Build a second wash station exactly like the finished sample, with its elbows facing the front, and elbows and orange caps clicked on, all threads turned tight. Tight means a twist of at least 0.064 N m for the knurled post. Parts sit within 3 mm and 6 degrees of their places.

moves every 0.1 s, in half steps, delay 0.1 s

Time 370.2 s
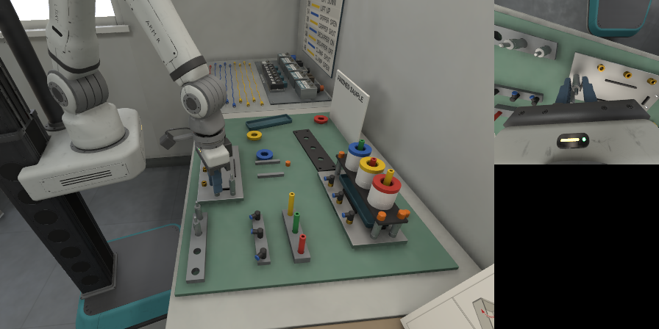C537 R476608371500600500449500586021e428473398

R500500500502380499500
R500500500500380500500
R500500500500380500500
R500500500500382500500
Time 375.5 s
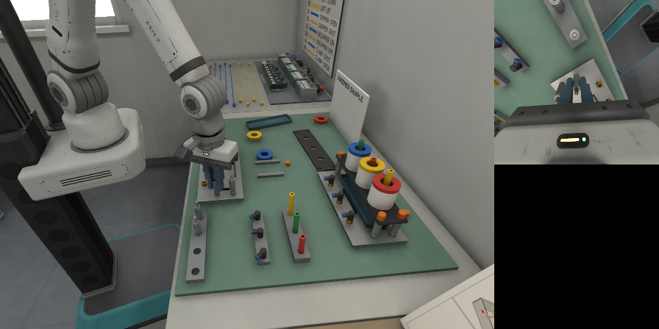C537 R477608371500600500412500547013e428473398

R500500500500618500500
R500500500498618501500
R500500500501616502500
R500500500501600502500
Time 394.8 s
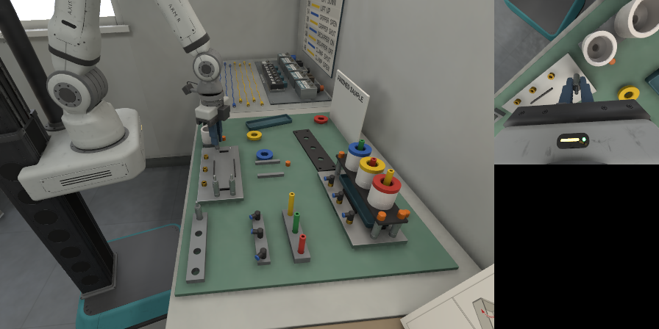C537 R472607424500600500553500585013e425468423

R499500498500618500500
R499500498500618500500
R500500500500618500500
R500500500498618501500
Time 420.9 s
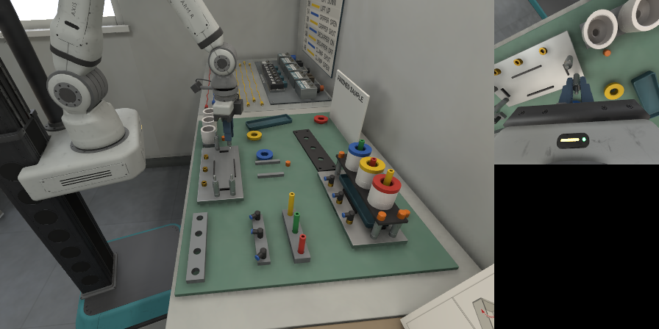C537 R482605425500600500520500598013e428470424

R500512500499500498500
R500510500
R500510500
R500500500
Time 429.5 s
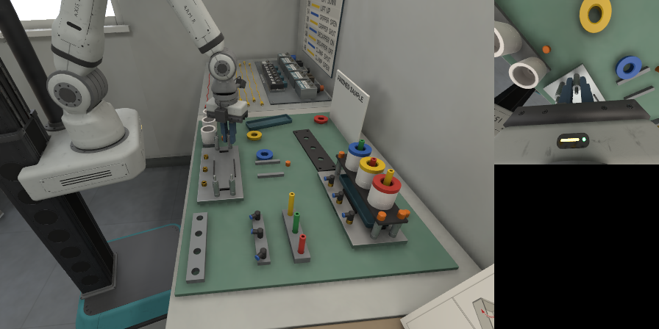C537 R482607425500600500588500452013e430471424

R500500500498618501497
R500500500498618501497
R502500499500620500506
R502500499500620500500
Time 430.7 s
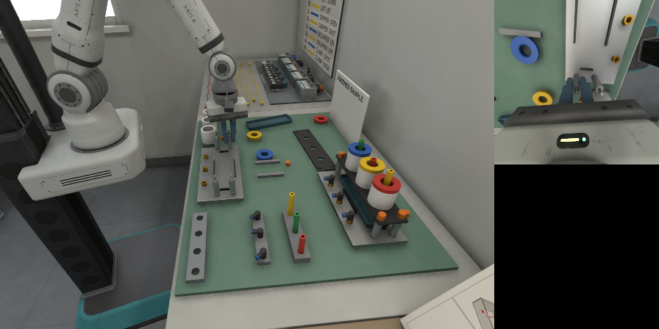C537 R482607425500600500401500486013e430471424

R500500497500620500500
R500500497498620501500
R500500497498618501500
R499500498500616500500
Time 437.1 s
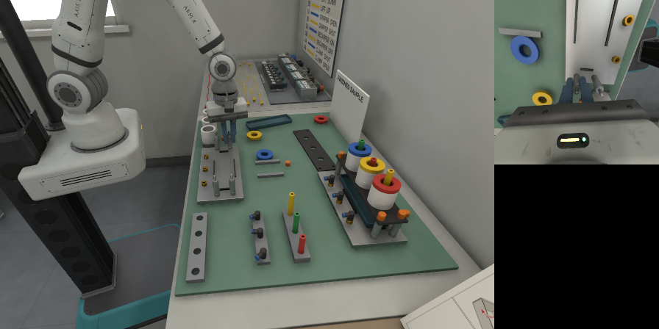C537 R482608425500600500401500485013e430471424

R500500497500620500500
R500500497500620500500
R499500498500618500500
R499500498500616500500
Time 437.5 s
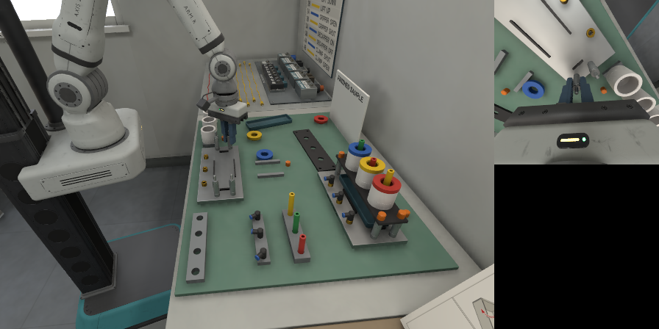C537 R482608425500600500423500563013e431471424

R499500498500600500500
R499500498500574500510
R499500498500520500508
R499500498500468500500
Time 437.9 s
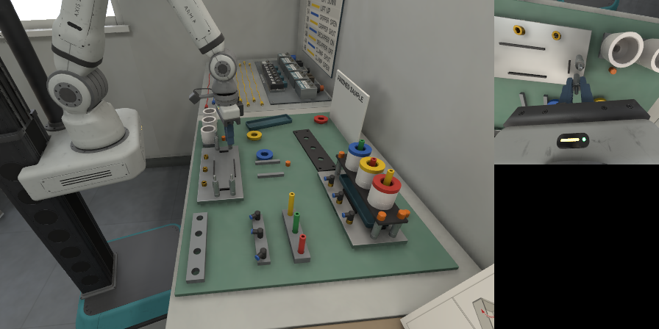C537 R482608425500600500474500596016e431471424

R500500500500424500500
R500500500500402500500
R500500500500394500500
R500500500500392500500
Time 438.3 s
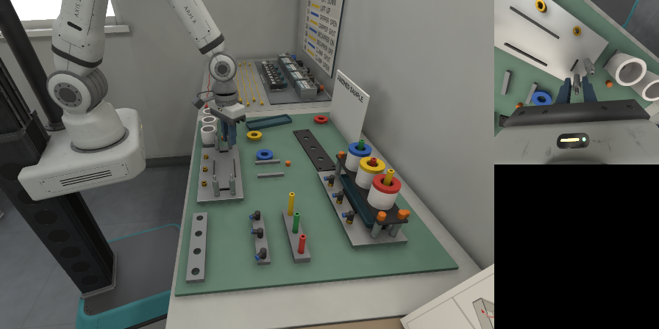C537 R482608425500600500428500569021e431471424

R500500500500392500500
R500500500500392500500
R500498500500392500500
R500498500500392500500
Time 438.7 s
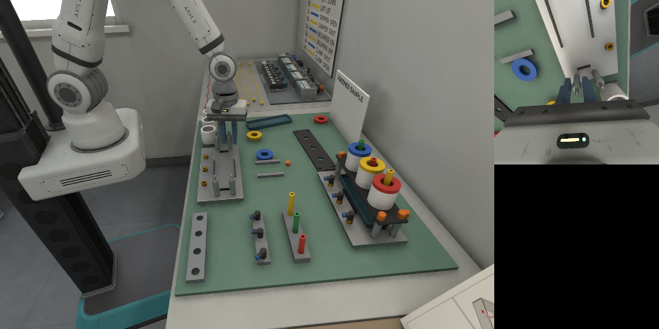C537 R482608425500600500400500501021e431471424

R500500500500392500500
R500500500500394500500
R500500500500408500500
R500500500500432500487
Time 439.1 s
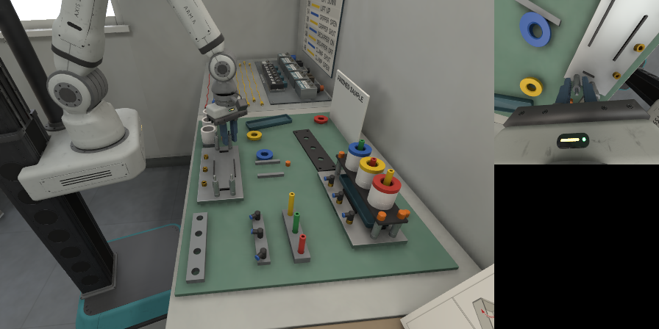C537 R482608425501600500426500433021e431471424

R500500500500484500500
R500500500500534500500
R500500500500576500500
R500500500500598500500
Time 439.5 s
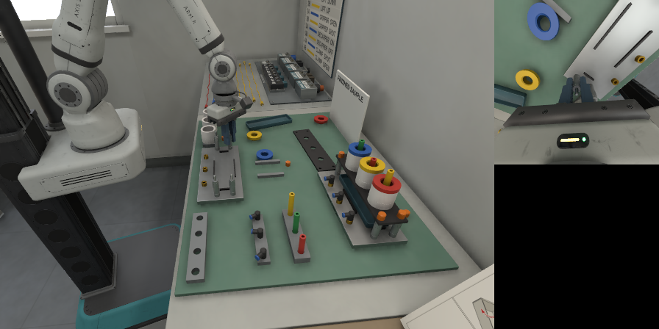C537 R482608425501600500427500431013e431471424

R500500500500608500500
R500500500500608500500
R500500500500608500500
R500500500500608500500
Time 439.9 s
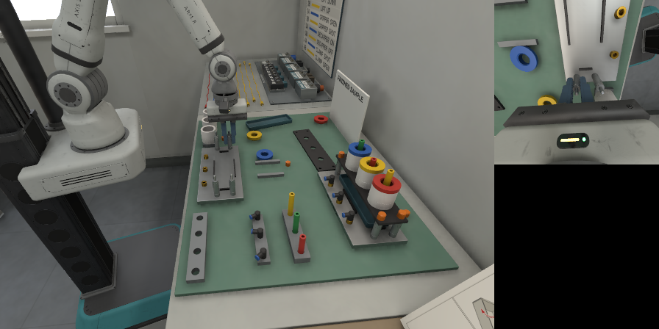C537 R482608425500600500400500499013e431471424

R500500500500608500500
R500500500500608500500
R500500500500608500500
R500500500500606500500
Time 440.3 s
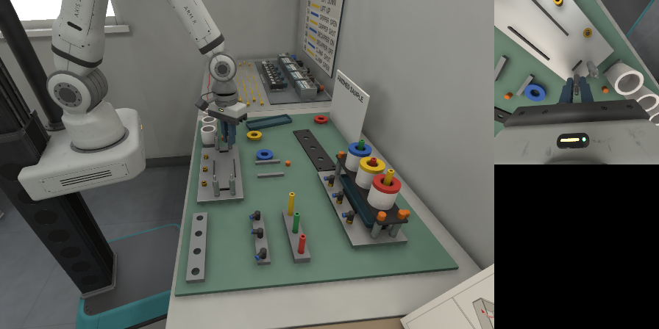C537 R482608425500600500426500567013e431471424

R500500500500592500500
R502500499500574500504
R502500499500544500500
hold
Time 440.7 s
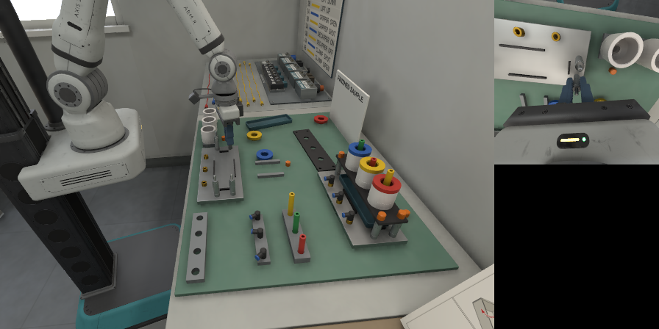C537 R482608425500600500476500597013e431471424

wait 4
R502500499500500500510
R502500499500500500508
hold
hold
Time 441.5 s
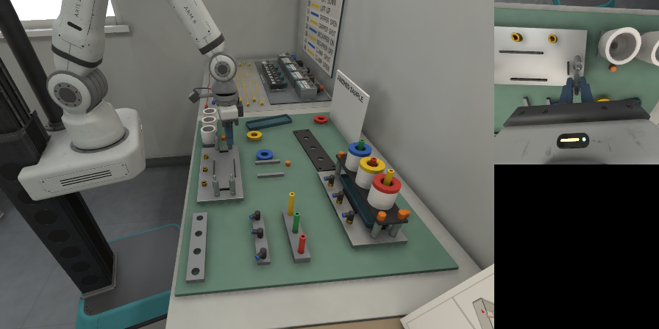C537 R482608425500600500479500598016e431471424

R498486501
R498464501
R499436498500498500500
R501412494500494500500
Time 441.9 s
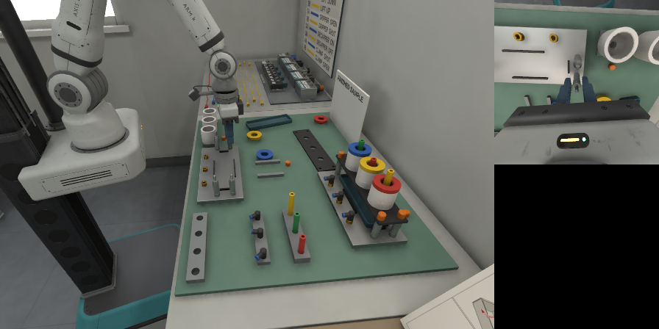C537 R482605425500600500479500598021e428470424

R507418477500472500500
R514450453500438500500
R519486434500410500507
R522506427500400500500
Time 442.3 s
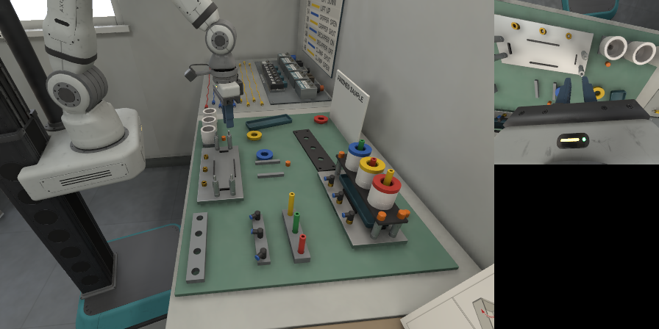C537 R483591420500600500460500592021e418465422

R518512425500398500500
R519514424500398500500
R520514426500398500500
R520514426500398500500
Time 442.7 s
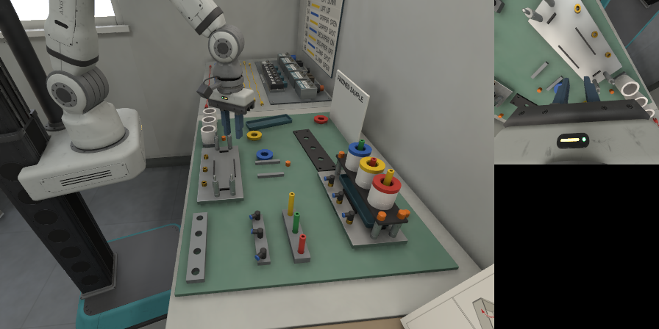C537 R487592405500600500410500544028e422467416

R520514426499398498500
R520514426499398498500
R520514426499398498500
R520514426500398500500
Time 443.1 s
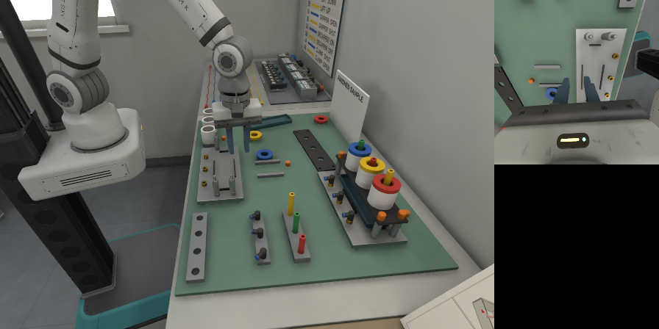C537 R491595390500600500403500475028e428471409

R520514426500400500500
R520516426499400498500
R519518427499398498500
R519522427499398498500
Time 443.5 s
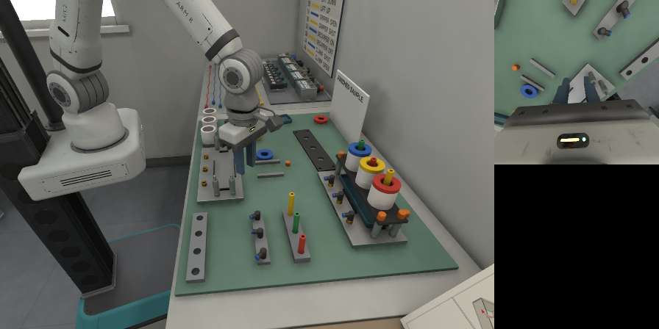C537 R495598375500600501443501418028e433475401

R520524428498398501500
R520524428498398501500
R518520435499408498500
R514516446499426498500
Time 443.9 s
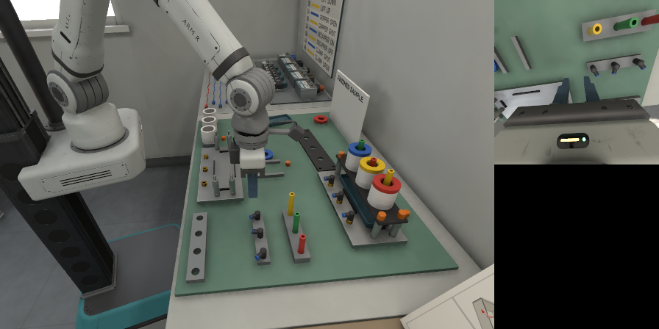C537 R499603360499600500510500401028e439482393

R508510465499450498500
R505506483500476500500
hold
hold
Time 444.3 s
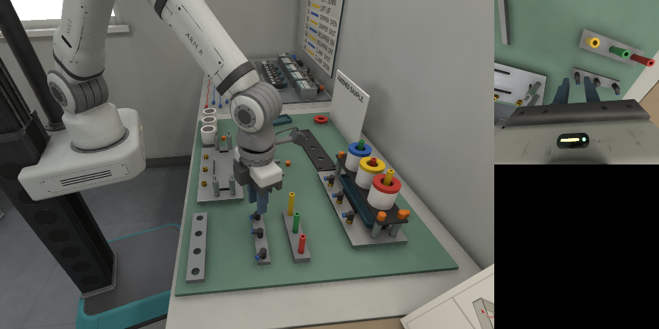C537 R501606352500600500547500411028e441485388

hold
hold
R498518501500496500500
R498536501500494500500
R500544500
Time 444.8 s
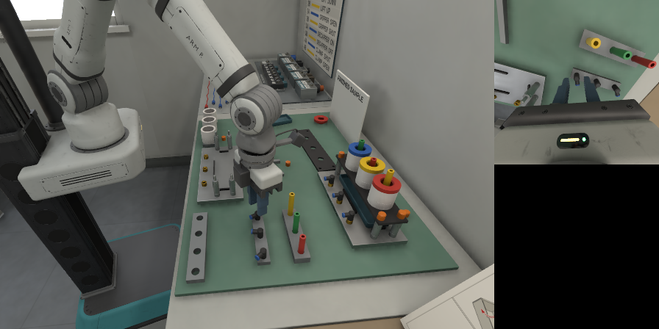C537 R501608352500600500548500412028e441486388

R502536499
R498522501
hold
R500500500
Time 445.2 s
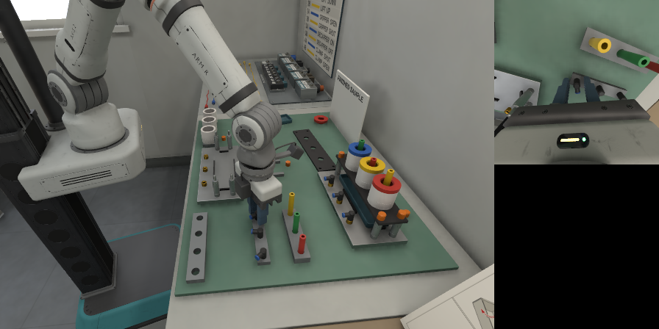C537 R501614352500600500549500413028e444489386

R500500500500500500472
hold
hold
hold
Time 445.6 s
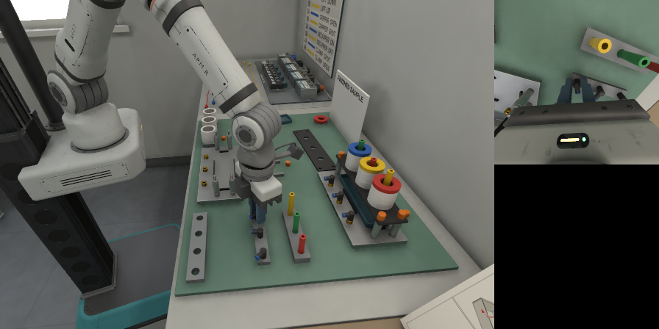C537 R501614352500600500549500413013e444489386

hold
hold
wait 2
R498474501
R495448507
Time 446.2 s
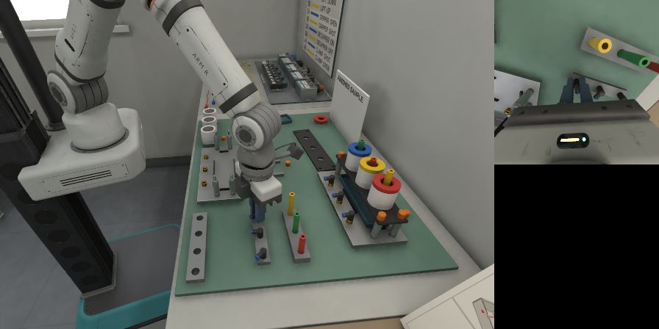C537 R501614353500600500549500413011e444489386

R478426527499508498500
R458422553500518500500
R444424572500522500500
R435436579501522502500
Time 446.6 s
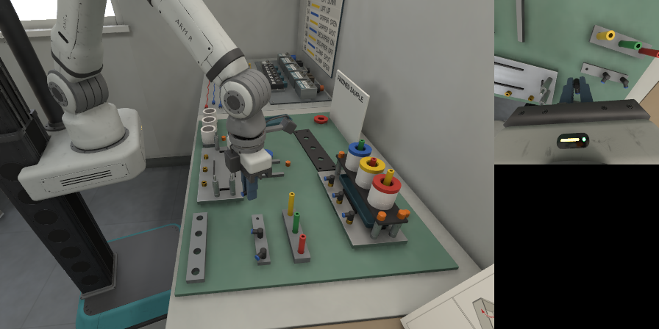C537 R496600360501600500542499409011e436480392

R430460586501522502500
R428486590501524502500
R428518590501524502500
R431542587501522502500
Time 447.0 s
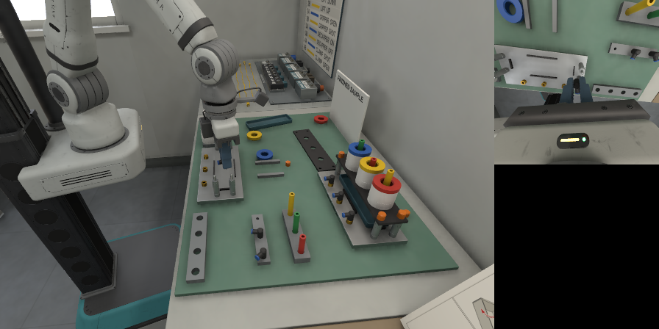C537 R482593377500600500527499404011e423469404

R433554583501522502500
R439554578500520500500
R451542561500516500500
R468528540500512500500
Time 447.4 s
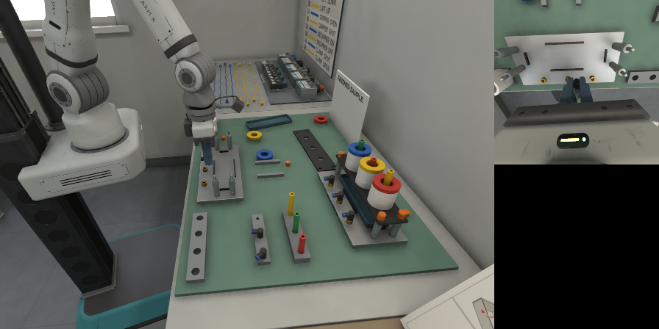C537 R469603393500600499512499401011e420467410

R484512518
hold
R500500500
hold
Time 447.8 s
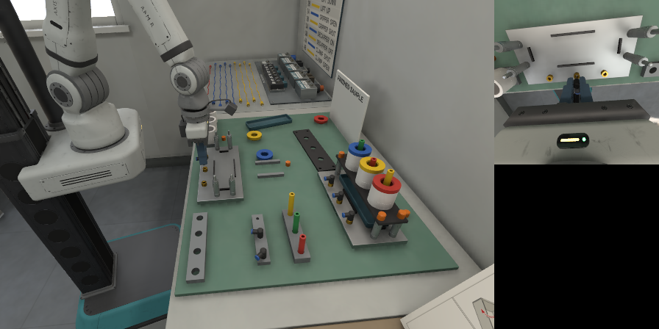C537 R466606397500600500508500400011e420467412

R500500500
hold
hold
R500506500500502500500
R501512502
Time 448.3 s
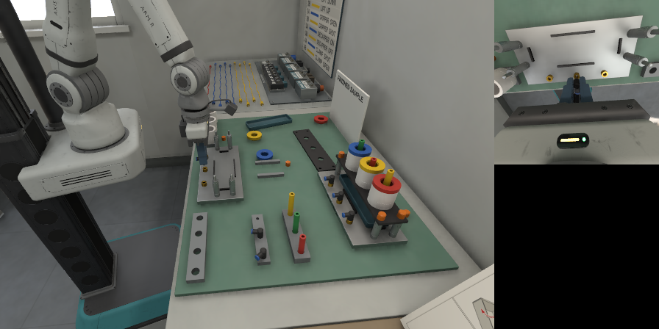C537 R466606397500600500508500400011e420467412

R501514502
R502512499
R500512500
R500512500
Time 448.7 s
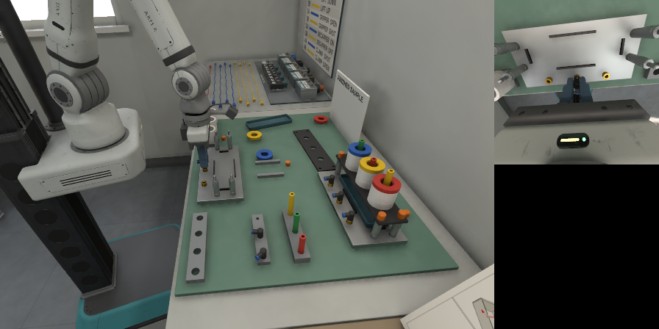C537 R466609397500600500508500400011e422468411

hold
hold
hold
R500506500
R500510500
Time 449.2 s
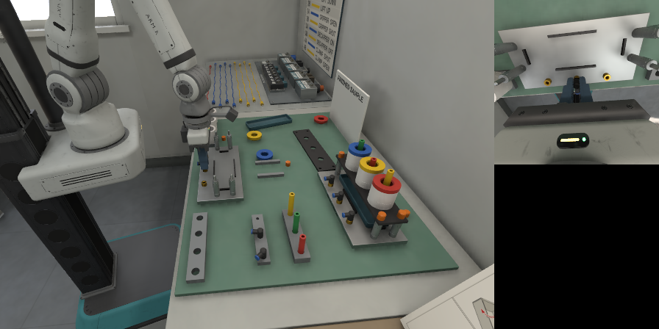C537 R466610397500600499508499400011e424469410

R500514500
R500520500
R500526500
R500530500
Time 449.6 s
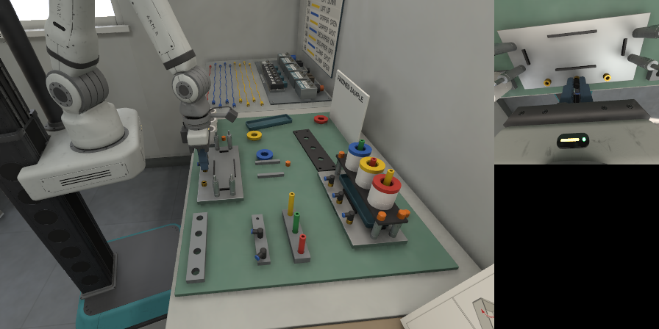C537 R466610397500600500508499400011e425469410

hold
R500528500
R500522500
R500512500
R500506500
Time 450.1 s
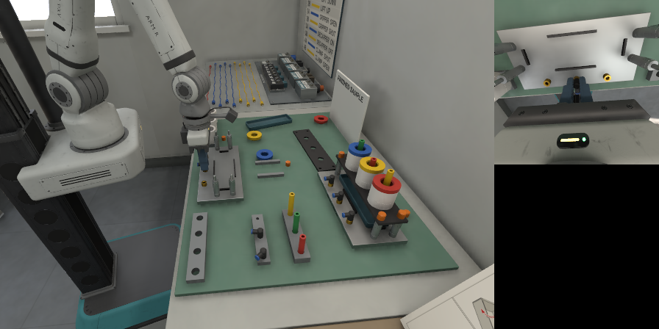C537 R466611397501600500508499400011e425469410

R500502500
R500500500
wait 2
R500500500500500500510
R500500500500500500508
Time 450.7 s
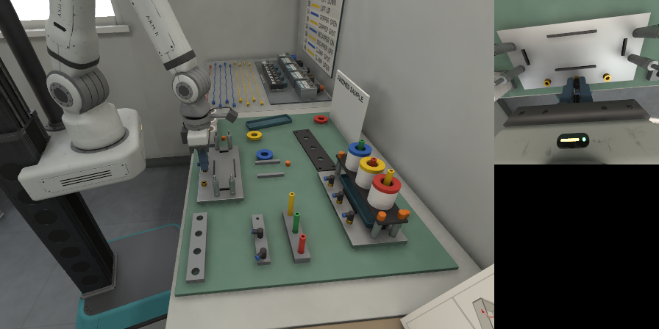C537 R466611397500600500508500400011e424469410

hold
hold
hold
hold
R500486500
